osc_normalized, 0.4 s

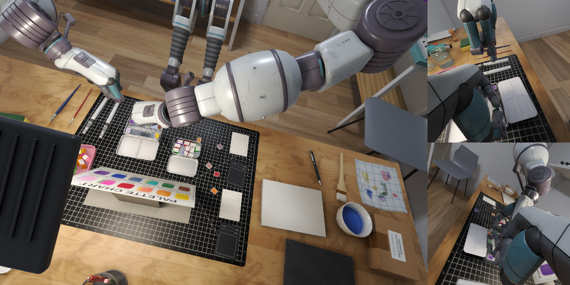R 576 -124 96, 4 20 -98, 17 96 21, 0, tips 30 55 100, 26 59 154, 8 54 93. L 584 1 39, -30 2 -95, -17 98 8, 0, tips 24 -42 133, 27 -71 136, 8 -55 85. Base. Camera 948 177 654, -49 5 -87, -21 96 17

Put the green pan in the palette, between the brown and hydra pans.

[0.001, -0.002, -0.001, 0.000, 0.000, 0.000, 1.00, 0.000, 0.000, 0.000, 0.000, 0.000, 0.000, 0.000, 0.000, 0.000, 0.012, -0.041, -0.003, 0.002, 0.035, 0.003, 1.00, 0.000, 0.000, 0.000, 0.000, 0.000, 0.000, 0.000, 0.000, 0.000, 0.000, 0.000, 0.000]
